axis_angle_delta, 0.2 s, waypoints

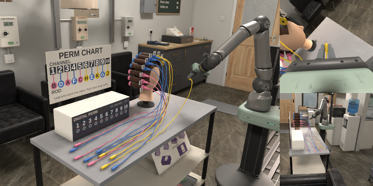R 322 -365 1015, -21 -72 -66, -76 54 -35, 11. Base. Camera 1755 364 1429, -74 -59 -32, -63 77 4

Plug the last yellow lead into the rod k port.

position: 1.6 -2.3 2.8; rotation: -0.19 -0.32 0.93 9.2; gripper: 0.0
base: 0.0 0.0 0.0
